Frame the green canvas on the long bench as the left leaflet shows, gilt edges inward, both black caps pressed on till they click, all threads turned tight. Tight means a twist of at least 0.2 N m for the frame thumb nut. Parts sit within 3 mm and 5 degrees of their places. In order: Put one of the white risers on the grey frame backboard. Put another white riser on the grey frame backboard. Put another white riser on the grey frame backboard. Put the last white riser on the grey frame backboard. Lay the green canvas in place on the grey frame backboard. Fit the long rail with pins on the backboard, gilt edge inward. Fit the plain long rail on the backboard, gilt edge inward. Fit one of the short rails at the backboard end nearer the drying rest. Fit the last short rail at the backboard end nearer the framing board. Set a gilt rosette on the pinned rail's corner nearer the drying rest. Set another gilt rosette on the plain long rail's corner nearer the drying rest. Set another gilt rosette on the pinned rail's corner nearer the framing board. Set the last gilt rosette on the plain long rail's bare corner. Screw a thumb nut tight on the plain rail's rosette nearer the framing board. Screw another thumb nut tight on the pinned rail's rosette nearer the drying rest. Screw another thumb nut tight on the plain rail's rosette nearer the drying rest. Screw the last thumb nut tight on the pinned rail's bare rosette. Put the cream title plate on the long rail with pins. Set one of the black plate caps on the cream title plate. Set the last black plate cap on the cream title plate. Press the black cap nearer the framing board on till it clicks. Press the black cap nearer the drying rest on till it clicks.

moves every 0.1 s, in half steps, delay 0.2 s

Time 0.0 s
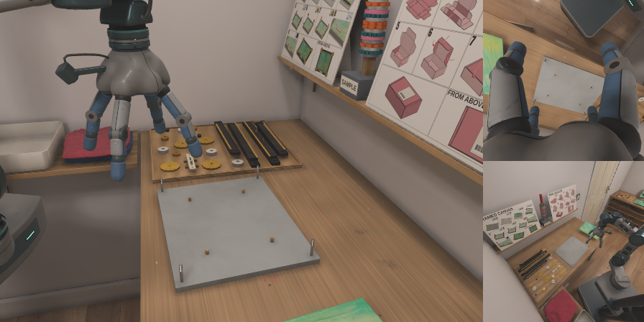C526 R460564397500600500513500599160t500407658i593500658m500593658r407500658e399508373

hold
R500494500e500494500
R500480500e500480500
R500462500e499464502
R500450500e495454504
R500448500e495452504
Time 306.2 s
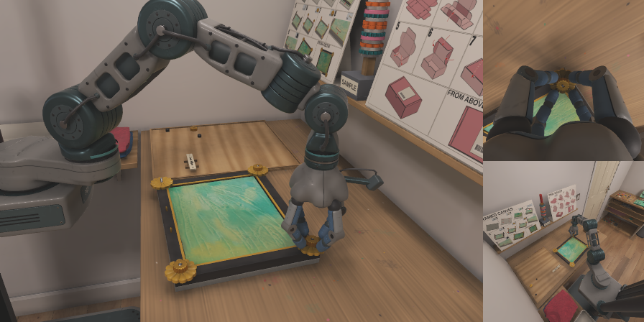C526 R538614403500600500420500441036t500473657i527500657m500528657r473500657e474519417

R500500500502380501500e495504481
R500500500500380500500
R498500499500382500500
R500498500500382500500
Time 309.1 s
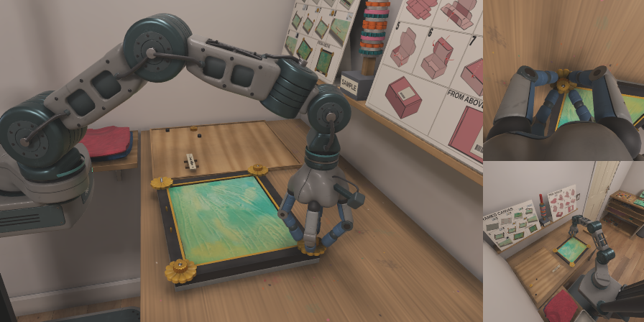C526 R538614403500600500404500529035t500473657i527500657m500527657r473500657e470525406

R500500500500502500500t500504500i496500500m500495500r505500500
R500500500500504500500t500504500i496500500m500495500r505500500
R500500500500512500500t500504500i496500500m500495500r505500500
R500500500500550500500t500504500i496500500m500495500r499500500
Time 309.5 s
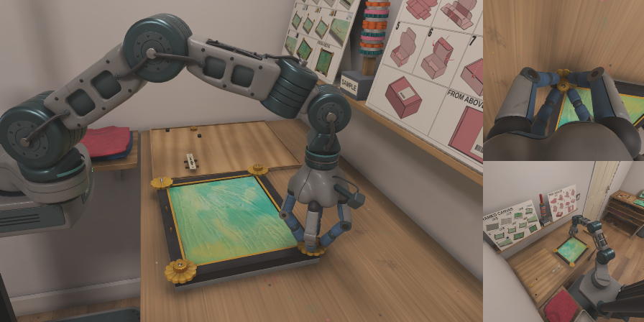C526 R538614403500600500405500530025t500478657i523500657m500522657r478500657e470525406

R500500500500592500500t500499500i496500500m500501500r499500500
R500500500500614500500t500503498i496500498m500494497r507500497e499496502
R500500500500618500500t500509495i487500493m500485492r516500493
R499500502500620500500t500515493i479500488m500476487r524500488
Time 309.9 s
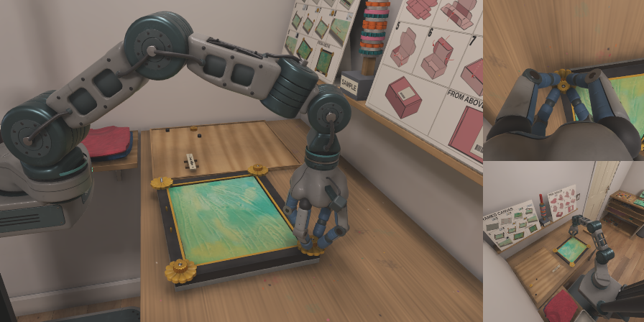C526 R538614403500600500434500575023t500479657i520500658m500521658r478500658e470525407

R500500500500620500500t500514493i478500488m500475487r524500487
R500500500500618500500m500476487
R500500500499618502500i479500488
R500500500499620502500
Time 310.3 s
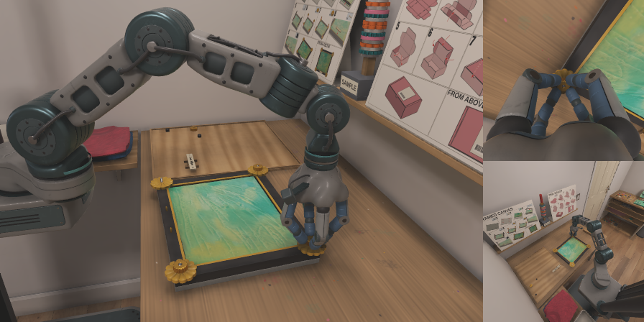C526 R538615403500600500503500600019t500482656i519500657m500520657r480500657e471523407

R500500500500620500500e503496504
R500500500500620500500
R500500500500618500500
R500500500500618500500
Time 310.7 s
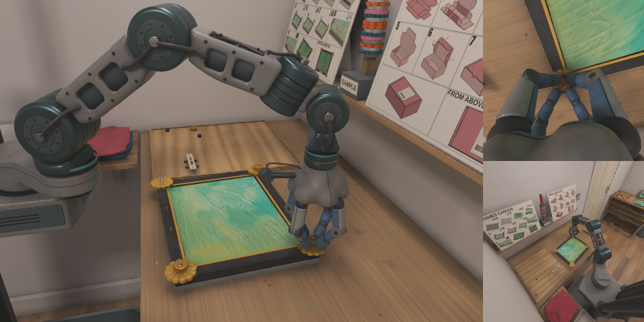C526 R538615403500600500578500563019t500482656i519500656m500520657r480500657e471522409

R501500498500618500500
R501500498500620500500
R501500498500620500500
R501500498500620500500
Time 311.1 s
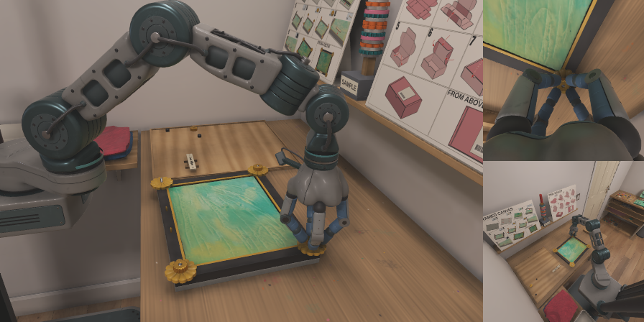C526 R538615403500600500596500472019t500481656i519500656m500519657r480500657e472520412

R498500499500618500500e501498503
R498500499500618500500
R498500499500618500500
R498500499500620500500
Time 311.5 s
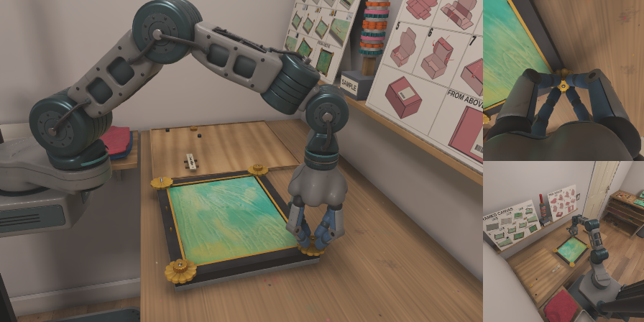C526 R538615403500600500542500409019t500481656i519500656m500519657r481500657e473520413

R498500499500620500500
R498500499500620500500
R498500499499618502500
R498500499499618502500
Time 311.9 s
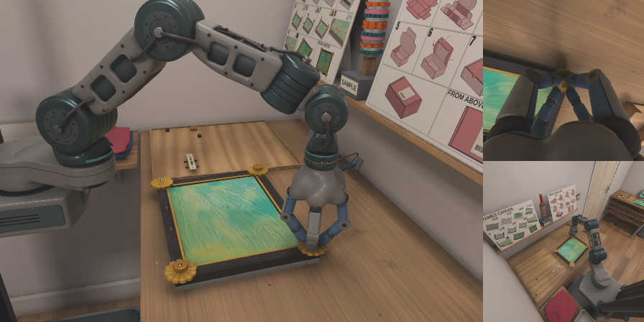C526 R538615403500600500468500405019t500481656i519500656m500519657r481500657e473519415

R498500499500620500500
R498498499500620500500
R498498499500610500500
R498500499499570502500
